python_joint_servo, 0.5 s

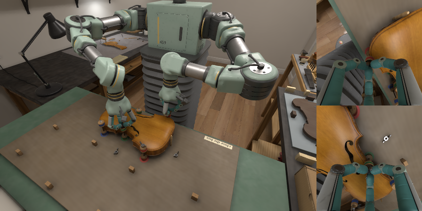R joints 93 12 -110 87 -110 84 -64, 512 -23 916, 0 0 -100, 38 -92 0, 8, tips 0 -12 132, 9 7 133, -10 8 130. L joints 78 33 -94 132 -140 109 70, 342 115 917, 0 1 -100, 100 8 0, 4, tips 0 12 132, 7 -7 132, -6 -5 128. Torso joints 412. Base. Camera 850 332 1392, -69 -37 -62, -47 88 0
right.servo_j([1.618, 0.217, -1.918, 1.512, -1.928, 1.470, -1.111])
right.gripper.move(0.008)
right.move_thumb(0.000, -0.012, 0.132)
right.move_index(0.009, 0.007, 0.133)
right.move_middle(-0.010, 0.008, 0.130)
left.servo_j([1.365, 0.573, -1.646, 2.306, -2.435, 1.894, 1.216])
left.gripper.move(0.004)
left.move_thumb(0.000, 0.012, 0.132)
left.move_index(0.007, -0.007, 0.132)
left.move_middle(-0.006, -0.005, 0.128)
torso.move(0.412)
base.move(0.000, 0.000, 0.000)

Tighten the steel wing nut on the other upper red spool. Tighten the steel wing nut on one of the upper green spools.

right.servo_j([1.536, 0.245, -1.778, 1.525, -2.080, 1.618, 0.207])
right.gripper.move(0.000)
right.move_thumb(0.000, 0.004, 0.119)
right.move_index(-0.008, -0.010, 0.113)
right.move_middle(-0.004, -0.002, 0.125)
left.servo_j([1.571, 0.538, -1.885, 2.307, -2.268, 1.601, 0.032])
left.gripper.move(0.000)
left.move_thumb(0.000, -0.003, 0.120)
left.move_index(-0.010, 0.006, 0.115)
left.move_middle(0.002, 0.002, 0.119)
torso.move(0.410)
